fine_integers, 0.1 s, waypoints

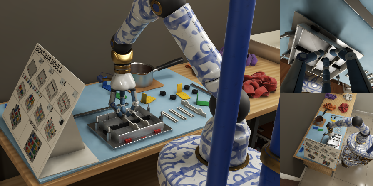R 445 102 59, -12 2 -99, 2 -100 -3, 18, tips 0 -16 146, 17 9 146, -14 8 146. Base. Camera -595 789 701, 74 -53 -41, -57 -82 4
44519,10188,5873,-31114,-365,1930,1846,0,-1590,14624,1703,905,14603,-1431,821,14642,0,0,0

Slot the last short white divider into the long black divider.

44589,10169,6586,-31095,-585,2050,1755,0,-1595,14588,1503,805,14603,-1437,831,14655,-1,-51,-5
